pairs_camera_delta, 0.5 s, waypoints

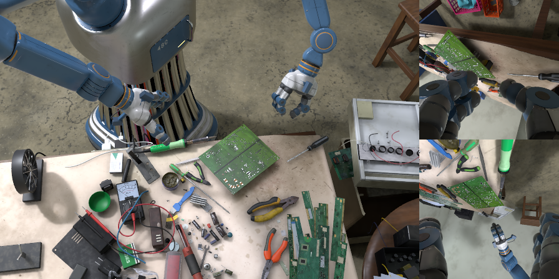R -128 -57 1175, 69 37 63, -13 -78 61, 115, tips 0 -72 116, 15 70 117, -15 70 117. L 231 -90 1287, -39 86 33, 89 25 39, 24, tips 0 24 116, 15 -23 117, -15 -22 117. Camera 1196, 2 -46 -89

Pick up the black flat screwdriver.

L: position x=+35 y=+17 z=-7 rotation rx=+1.9 ry=+33.5 rz=+5.8 grip=+1 thumb thumb_x=+0 thumb_y=+0 thumb_z=+0 index index_x=+0 index_y=-1 index_z=+0 middle middle_x=+0 middle_y=+0 middle_z=+0
